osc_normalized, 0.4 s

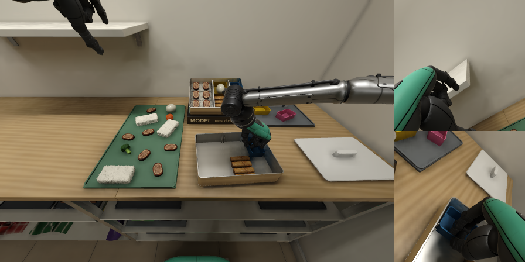R 480 -196 35, 0 0 -100, 10 -99 0, 0, tips 15 39 124, 24 53 125, 6 52 125, -10 42 59, -22 41 53. L 535 219 362, 58 -1 -82, -82 0 -58, 48, tips 15 -4 124, 15 -90 125, 6 -44 74, -10 -40 66, -22 -39 59. Base. Head 0 34. Camera 153 0 400, 74 -1 -67, -1 -100 0

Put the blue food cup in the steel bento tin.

[0.000, 0.000, 0.000, 0.000, 0.000, 0.000, 0.92, -0.003, -0.055, 0.014, 0.007, 0.036, 0.006, 0.004, 0.043, 0.011, 0.000, 0.000, 0.000, 0.000, 0.000, 0.000, 0.000, 0.000, 0.000, 0.000, 0.000, 0.000, -0.01, 0.000, 0.000, 0.000, 0.000, 0.000, 0.000, 0.000, 0.000, 0.000, 0.000, 0.000, 0.000, 0.000, 0.000, 0.000, 0.000, 0.000, 0.000, 0.000, 0.000]
